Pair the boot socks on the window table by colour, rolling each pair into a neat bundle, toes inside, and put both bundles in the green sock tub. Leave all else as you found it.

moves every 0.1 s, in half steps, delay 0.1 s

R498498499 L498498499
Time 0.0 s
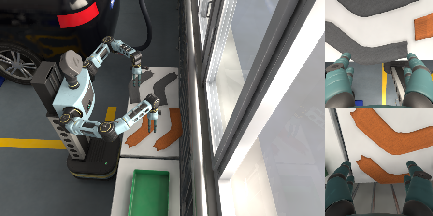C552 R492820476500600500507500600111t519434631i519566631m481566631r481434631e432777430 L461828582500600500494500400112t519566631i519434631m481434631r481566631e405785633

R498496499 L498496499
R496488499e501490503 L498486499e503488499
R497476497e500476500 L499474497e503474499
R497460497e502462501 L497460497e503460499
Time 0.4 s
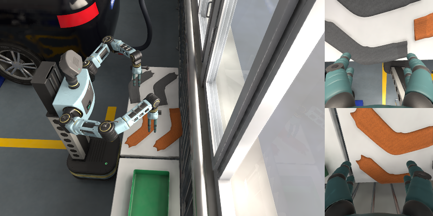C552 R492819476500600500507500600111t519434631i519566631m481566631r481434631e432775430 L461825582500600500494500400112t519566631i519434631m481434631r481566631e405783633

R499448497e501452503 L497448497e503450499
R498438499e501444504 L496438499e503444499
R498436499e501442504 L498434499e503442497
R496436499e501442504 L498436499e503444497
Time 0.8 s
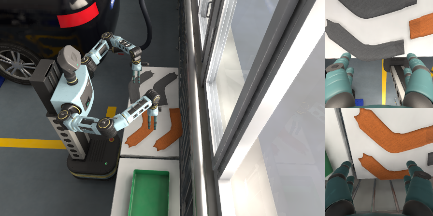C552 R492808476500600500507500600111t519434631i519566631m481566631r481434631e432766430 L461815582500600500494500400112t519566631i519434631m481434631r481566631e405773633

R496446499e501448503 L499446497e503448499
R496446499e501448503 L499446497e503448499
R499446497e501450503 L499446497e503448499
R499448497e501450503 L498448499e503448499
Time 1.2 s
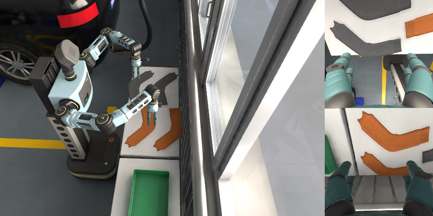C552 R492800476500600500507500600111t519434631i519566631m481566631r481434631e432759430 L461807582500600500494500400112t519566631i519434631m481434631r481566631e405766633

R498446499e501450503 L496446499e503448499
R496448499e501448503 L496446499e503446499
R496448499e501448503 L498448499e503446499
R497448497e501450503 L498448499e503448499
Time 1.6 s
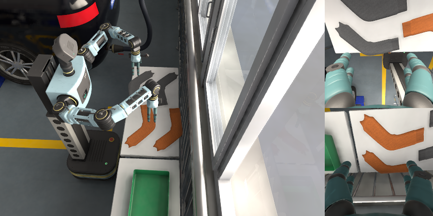C552 R492789476500600500507500600111t519434631i519566631m481566631r481434631e432747430 L461796582500600500494500400112t519566631i519434631m481434631r481566631e405754633

R499448497e501450503 L499448497e503450499
R498446499e501448503 L497446497e503448499
R498446499e501448503 L497446497e503446499
R496452499e502450501 L496450499e503446499
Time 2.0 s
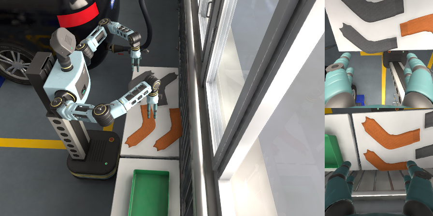C552 R492779476500600500507500600111t519434631i519566631m481566631r481434631e432737430 L461787582500600500494500400112t519566631i519434631m481434631r481566631e405745633

R496462499e502456501 L498460499e502452501
R497476497e502470501 L498474499e501466498
hold
hold
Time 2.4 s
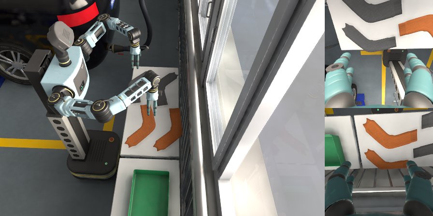C552 R492775476500600500507500600111t519434631i519566631m481566631r481434631e432731430 L461782582500600500494500400112t519566631i519434631m481434631r481566631e405738633

hold
hold
hold
B505501500
B514502501
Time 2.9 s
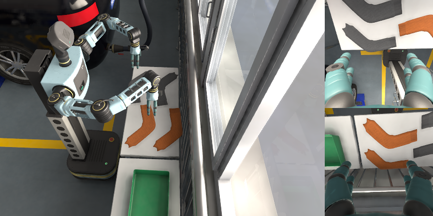C552 R492774476500600500507500600111t519434631i519566631m481566631r481434631e432731430 L461781582500600500494500400112t519566631i519434631m481434631r481566631e405739633

B525504502
B535505504
B543506504
B548507504
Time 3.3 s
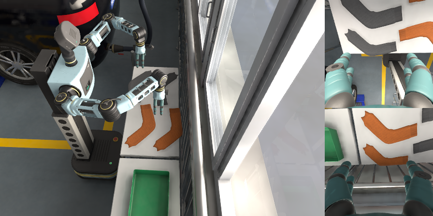C552 R504774478500600500506500600111t519434631i519566631m481566631r481434631e442731432 L472781584500600500494500400112t519566631i519434631m481434631r481566631e414738634

B549508504
R494496500 B546507504
B540506504
L492496498 B532505503
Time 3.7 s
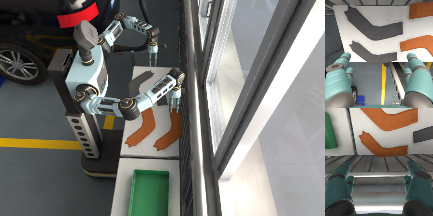C552 R528775482500600500504500600111t519434631i519566631m481566631r481434631e468731435 L494782588500600500496500400112t519566631i519434631m481434631r481566631e436739637

B522503502
B511501501
hold
hold
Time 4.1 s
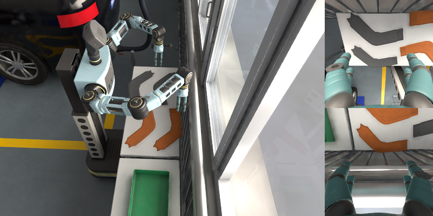C552 R534775483500600500504500600111t519434631i519566631m481566631r481434631e474731435 L500782588500600500496500400112t519566631i519434631m481434631r481566631e442739638

hold
hold
hold
hold
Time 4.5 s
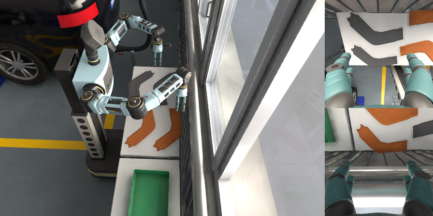C552 R534774483500600500504500600111t519434631i519566631m481566631r481434631e474731436 L499782588500600500496500400112t519566631i519434631m481434631r481566631e442738638

hold
hold
R487522489500478500500t500509500i500491500m500491500r500509500 L506520481500526500500t500490500i500510500m500510500r500490500
R477548480500456500500t500512500i500488500m500488500r500512500 L518542462500556500500t500488500i500512500m500512500r500488500
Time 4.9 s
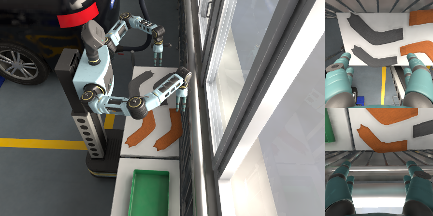C552 R533775483500600500501500600111t519436631i519564631m481564631r481436631e474732435 L499782588500600500492500400112t519564631i519436631m481436631r481564631e443738638

R470572469500436500500t500511500i500489500m500489500r500511500 L528564444500582500500t500489500i500511500m500511500r500489500
R465582466502426501500t500511499i500490499m500490499r500510499 L531572434501594498500t500489500i500511500m500511500r500489500
R460590462502418501500t500511500i500489500m500489500r500511500 L533580429499604497500t500489500i500511500m500511500r500489500
R455594463500414500500t500511500i500489500m500489500r500511500 L532586426499612497500t500489500i500511500m500511500r500489500e564516455
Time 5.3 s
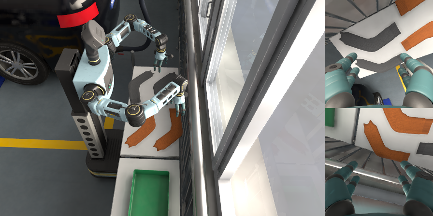C552 R529787478500600500465500594085t519450631i519551631m481551631r481449631e472736428 L505793579499600500449500414085t519550631i519449631m481449631r481551631e450740634

R453598462500410500500t500512500i500488500m500488500r500512500 L534590425498616499500t500489500i500511500m500511500r500489500e570516445
R453598462500410500500t500505500i500490500m500490500r500510500 L535590423499618497500t500490500i500511500m500511500r500489500e567518441
R455598463499410502500t500505500i500496500m500496500r500504500 L537590424499616497500t500496500i500509500m500509500r500491500
R455596463500412500500t500501500i500500499m500500499r500500499 L536588425499614497500t500496500i500504500m500504500r500496500
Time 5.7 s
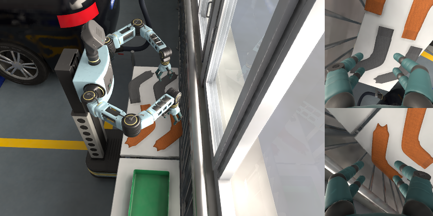C552 R521805471500600500421500561061t519461631i519539631m481539631r481461631e467744418 L512809566499600500405499469059t519537631i519461632m481461632r481539632e462742625

R459590464500416500500t500506499i500494499m500494499r500506499 L533584429499608497500i500502499m500502499r500498499
R460586466500420500500t500501500i500497500m500497500r500503500 L532580432499604497500t500492499i500510499m500510499r500491499
R460586466500420500500t500505500i500492500m500492500r500508500 L531578434499602497500t500497499i500505499m500505499r500495499e542536427
R460588466500420500500t500499500i500500501m500500501r500500501 L531578434499604497500t500501500i500500501m500500501r500499500e540538420
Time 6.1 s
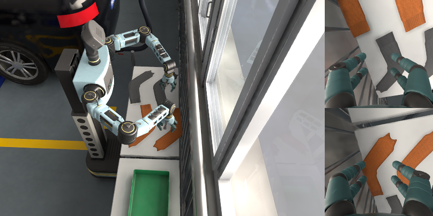C552 R514822465500600500401500513054t519465631i519536631m481536631r481464631e462751412 L519824553499600501406499534047t519531631i519468631m481468631r481532631e472749613

R460586466500420500500i500501500m500501500r500499500 L532578432499604497500i500497500m500497500r500503500e535536417
R462584467500422500500 L531578434498602499500i500497500m500497500
R463578471500426500500 L530574438498596499500
R465572472500434500500i500501500r500499500 L526566445497586497500
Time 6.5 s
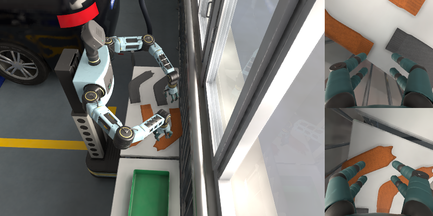C552 R507839458500600500409500459055t519464631i519535631m481535631r481465631e456757407 L526840541499600501450499587051t519534631i519466631m481466631r481533631e480758595

R471560478500444500500e491512495 L521554454497572497500
R476546482501456498500 L517542466499556497500
R486526491501474498500 L511526478499536497500
hold
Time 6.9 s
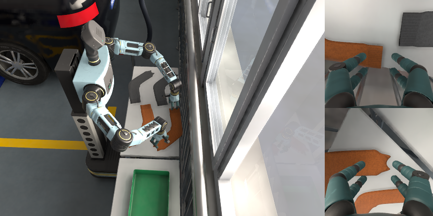C552 R503849454500600500425500434055t519464631i519536631m481536631r481464631e454759406 L529849534499600500486500599052t519534631i519466631m481466631r481534631e481764585

hold
hold
hold
hold
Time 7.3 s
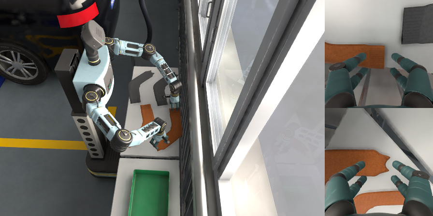C552 R503849454500600500425500434055t519464631i519536631m481536631r481464631e454759406 L530849533500600500488500599052t519534631i519466631m481466631r481534631e481764585

L497498501
R497498501
L497496503
hold
L497498501
R497498501
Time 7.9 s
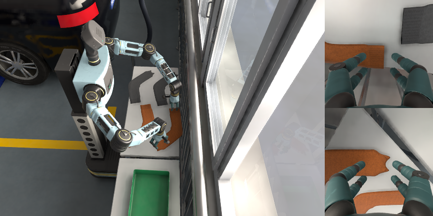C552 R503849454500600500425500434055t519464631i519536631m481536631r481464631e454759406 L530849533500600500488500599052t519534631i519466631m481466631r481534631e481764585

hold
R497502501t500505500i500495500m500495500r500505500 L497502501t500495500i500505500m500505500r500495500
R497516501 L497516503
R497532503t500505500i500495500m500495500r500505500 L497532503t500495500i500505500m500505500
R499544502t500505500i500495500m500495500r500505500 L497544503t500495500i500505500m500505500r500495500
R499546502t500505500i500495500m500495500r500505500 L499546502t500495500i500505500m500505500r500495500
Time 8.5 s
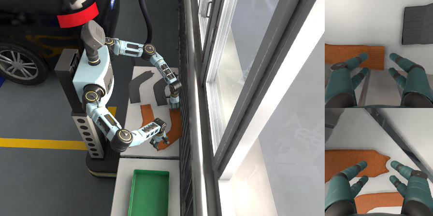C552 R502852454500600501425500434046t519469631i519532631m481532631r481468631e455760406 L529851534500600500488500599043t519529631i519470631m481470631r481530631e481765584

R499540502t500505500i500495500m500495500r500505500 L497540501t500494500i500505500m500505500
R497530501t500505500i500495500m500495500r500505500 L498530499t500494500i500505500m500505500r500496500
Rt500505500i500495500m500495500r500505500 Lt500494500i500505500m500505500r500496500
Rt500504500i500495500m500495500r500505500 L498506499t500494500i500505500m500505500r500496500
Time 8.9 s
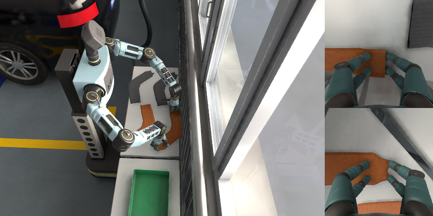C552 R503859454500600501425500434035t519475631i519527631m481526631r481473631e456763409 L530859534500600500488500599031t519523631i519476631m481476631r481525631e480770581

Rt500504500i500495500m500495500r500505500 L499506497t500494500i500505500r500496500
Rt500504500i500495500m500495500r500505500 L499506496t500494499i500504500m500504500r500496500
Rt500504500i500495500m500495500r500505500 L499506496t500494499i500504500m500504500r500496500
R498506499t500504500i500495500m500495500r500505500 Lt500495500i500504500m500504500r500496500
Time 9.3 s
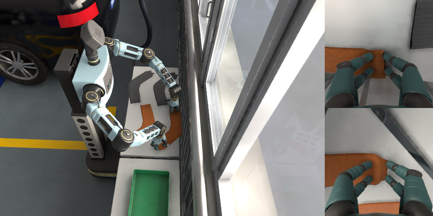C552 R503859455501600501425501434024t519480631i519521631m481520631r481479631e456764409 L530859532500600499488501599017t519514631i519481631m481481631r481520631e480770580

Rt500504500i500495500m500495500r500505500 L499506497t500496500r500496500
Rt500504500i500495500m500495500r500504500 L499504497t500496501i500503501m500503501r500496501
Rt500504500i500496500m500495500r500504500 L499504497t500495500i500503501m500503501r500501500
Rt500499500i500496500m500496500r500504500 L499504497t500495500i500503501m500498501
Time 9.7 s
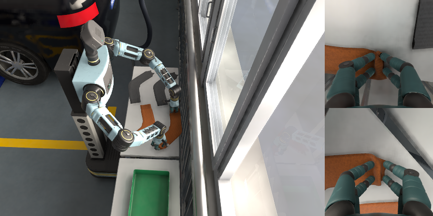C552 R503859455501600501425501434014t519484631i519515631m481514631r481484631e456764409 L530859531500600499488501599008t519509631i519485630m481485631r481516631e480770579

Ri500496500m500496500r500504500 Lt500494500i500504501
Ri500496500m500496500r500504500 Lt500495500i500504500
Ri500496501m500496501r500504501 Lt500494499i500505500
Ri500496501m500496501 Lt500495497i500506497m500506498r500494498
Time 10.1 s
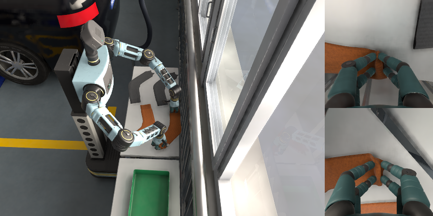C552 R503859454501600501425501434010t519484630i519511631m481510631r481488630e456764409 L530859531500600499488501599002t519505632i519487631m481484631r481518631e480770578

Ri500496500m500496500r500504500 Lt500489494i500516493m500516494r500484495
Ri500495500m500495500r500505500 Lt500483490i500524488m500524489r500477490
Ri500495500m500494500r500503500 Li500525487m500520490r500480490
R498504499i500495500m500499500r500501500 Lm500516492r500484492
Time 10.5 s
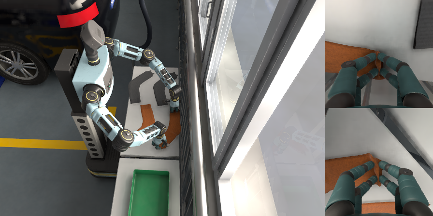C552 R503859455500600501425501434006t519483631i519506631m481507632r481490631e456763409 L530859531500600499488501599000t519504631i519488631m481493628r481509628e480770578

R494488500500498500500i500495500 L495486503500498500500e503484511
R491466501503498499500t500504499i500493496m500490495r500510496 L490462505497498501500e508470528
R486440504505498497500t500510496i500486491m500481490r500519491 L484436505496498501500
R482424503505498497500t500516493i500480486m500474484r500526485 L479424508493500502500
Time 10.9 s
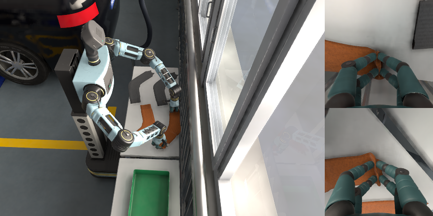C552 R502856454501600502426502433001t519484630i519501630m481506632r481490632e454761406 L529856531500600499487501599000t519504631i519488631m481493628r481509628e481766583

R475424505507498498500r500526486 L473424506493498502500
R475434505507498498500 L473432506492498504500
R482456503 L480454504
hold
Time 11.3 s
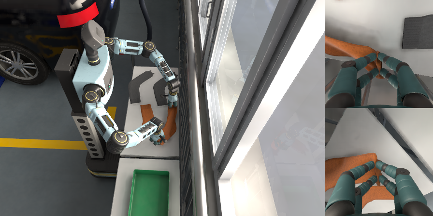C552 R498843455503600506427506432000t519485630i519501630m481506632r481490632e448756401 L525843532499600494486506599000t519504631i519488631m481493628r481509628e481760591

R497494501
L497498501
hold
hold
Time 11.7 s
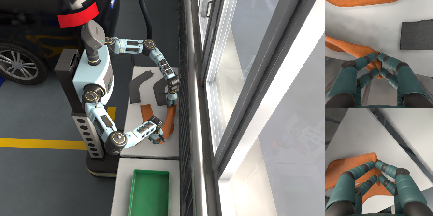C552 R498842455502600507427506432000t519485630i519501630m481506632r481490632e448756401 L524842532498600494486506599000t519504631i519488631m481493628r481509628e481760592

hold
hold
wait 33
R477486505504498499500 L464488507496498501500
R455476509508498496500 L431478514491498501500
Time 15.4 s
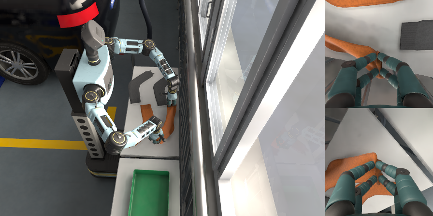C552 R498842455502600507427506432000t519485630i519501630m481506632r481490632e448756401 L524841532498600494486506599000t519504631i519488631m481493628r481509628e481760592

R431472514509496497500 L397472520489496503500e477480581
R421478517509496497500 L382476521490496505500e474480576
R421494517m500474485 L387494519494496505500
R428516517502496501500 L405516516499496504500
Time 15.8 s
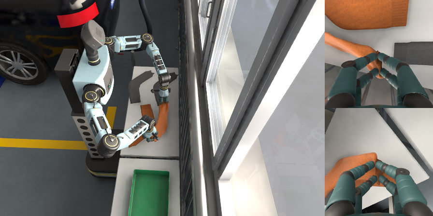C552 R486837457505599512428512431000t519485630i519501630m481506631r481490632e440755396 L506837534498599488483512598000t519504631i519488631m481493628r481509628e477757604

R432540516497494501500 L421540511503496503500
R434558515495494503500e505518506 L430558509506496502500
R434562515492496504500e512520508 L432564510508496501500
R433558514491498503500e513524511 L432558510509498499500
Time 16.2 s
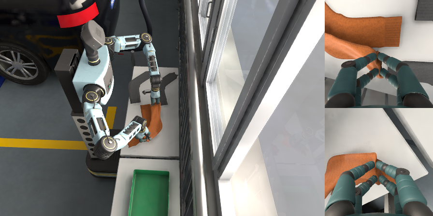C552 R474845460503599511430510429000t519485630i519501630m481506632r481490632e437757394 L493845536497599490481510598000t519504631i519488631m481493628r481509628e474759609

R426550516491498503500e510526509 L429548511509498497500
R421542517491498503500e509528511 L425542512512498495500
R429532517489498503500 L430532509512498495500
R445522516488498505500 L441526507509498497500
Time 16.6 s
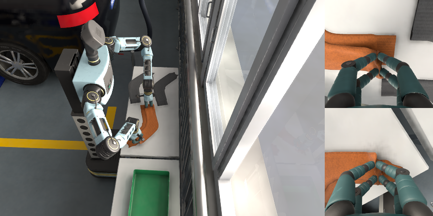C552 R460855462501600504431504428000t519485630i519501630m481506632r481490632e439762397 L478854538500600497479503598000t519504631i519488631m481493628r481509628e473765607

R470498514487500507500 L465514506507500498500
R495478515486500510500t500514494 L482506503
R512462521483500515500 Lt500483490
R523458526479500521500 L497500501
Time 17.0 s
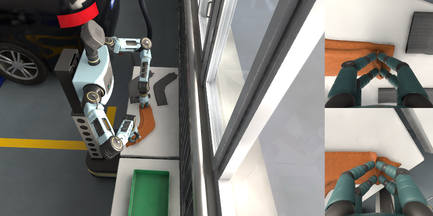C552 R457852465496600495431494428000t519485630i519501630m481506632r481490632e445764400 L474856538500600500479500598000t519504631i519488631m481493628r481509628e473766606

R537462537473500527500
R546470548466500533500
R551490556466500533500
R551508558472500529500
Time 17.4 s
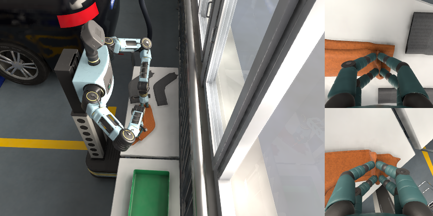C552 R464847472478595477435468431000t519485630i519501630m481506632r481490632e461767416 L474856538500600500479500598000t518504631i519488631m481493628r481509628e473766606

R546528552478500522500
R537536541482500517500
R521528526
hold
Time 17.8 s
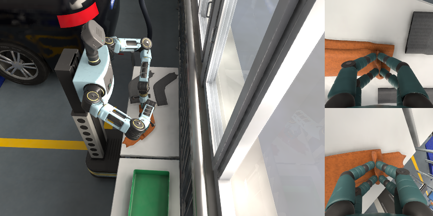C552 R471852480466587465440451437000t519485630i519501630m481506632r481490632e469772432 L474856539500600500479500598000t518504631i519488631m481493628r481509628e473766606

hold
hold
hold
R500500500
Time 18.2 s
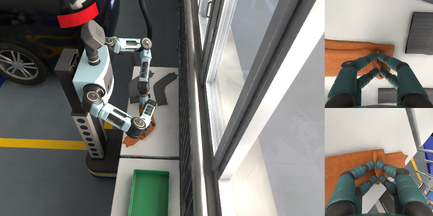C552 R471853480467588465440452436000t519485630i519501630m481506632r481490632e469772433 L474856539500600500479500598000t518504631i519488631m481493628r481509628e473766606

hold
L498500499
hold
L498500499
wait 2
R506492508t500511495i500485490m500478487r500522488 L498492499t500487493i500521490m500512494r500488494
R512482514503500497500t500499499i500504498m500498496r500504496 L498482499t500505498i500503497m500496500r500503500
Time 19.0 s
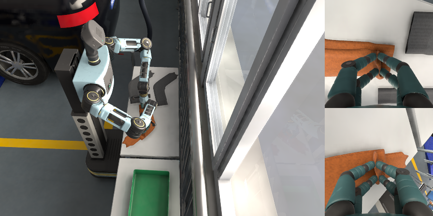C552 R471853480467588465440452436000t519485630i519501630m481506632r481490632e469772433 L474856538500600500479500598000t518504631i519488631m481493628r481509628e473766606

R512462514512500487500t500485502i500526502m500520500r500483500 L498462499t500521500i500483501m500477503r500521503
R503446505521500479500t500480502i500533502m500528500r500475500 L499446504t500531500i500475501m500470503r500528503
R476450476525500474500t500482501i500529502m500528500r500475500 L500434519500502500500t500527500i500475501
R448466446527500473500t500491500m500516499r500486500 L503432543500504500500i500485500e482450551
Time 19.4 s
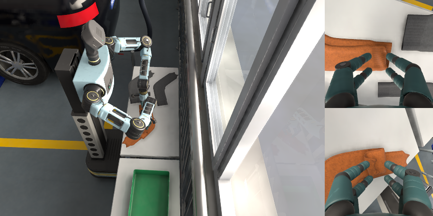C552 R473846482474593473436463433038t519470631i519525631m481525632r481474632e469769430 L474849539500600500479500598040t519528632i519472631m481472631r481528631e473764608

R423486419527500473500t500497500 L509432578502508501500t500505500i500494500
R408504408529500474500 L513434611502512501500
R407522410529500474500i500501500 L516442635502516501500
R417534423526500477500 L516452648502518501500
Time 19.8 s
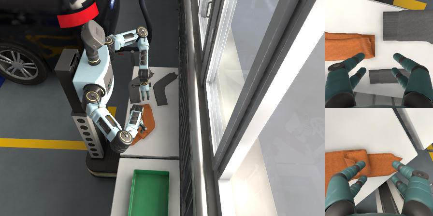C552 R459845466493600493432490428054t519465631i519535631m481536631r481465631e447762401 L476836557501600500486501599058t519537631i519463631m481463631r481537631e461752626

R444526451516500484500 L517468646502518501500
R472514476 L517482640502516501500
L519494638502516501500
L520500641502516501500
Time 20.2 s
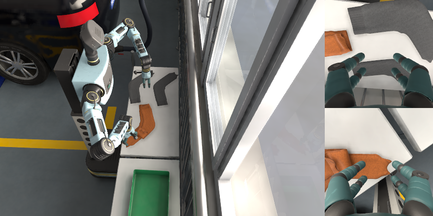C552 R452849460500600500431500427054t519465631i519535631m481536631r481465631e433760394 L479832582501600499497501600058t519537631i519463631m481463631r481537631e437749640

L517500640502516501500
L513498632502514501500
L510498614502512501500
L509500591503510499500
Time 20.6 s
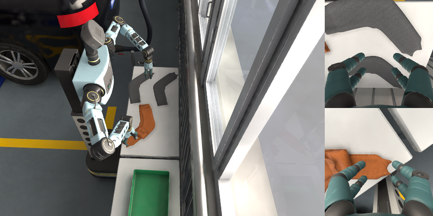C552 R452849460500600500431500427054t519465631i519535631m481536631r481465631e433760394 L481832605500600499506501600058t519537631i519463631m481463631r481537631e421749644

L505502556
L502500526
hold
L497498501502500501500
